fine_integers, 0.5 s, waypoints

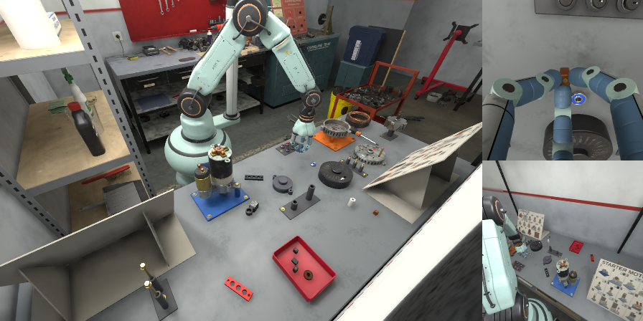R 293 347 65, 0 0 -100, 44 90 0, 6, tips 0 -10 147, 12 8 148, -8 5 146. Base. Camera 802 -302 658, -64 41 -65, 55 84 -1
29336,34708,6533,7178,30581,49,615,0,-960,14697,1197,811,14766,-779,485,14614,0,0,0

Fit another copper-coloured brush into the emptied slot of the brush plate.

29328,29875,14822,2163,31329,22,0,0,-304,14401,300,-87,14168,-302,160,14364,66,-57,0
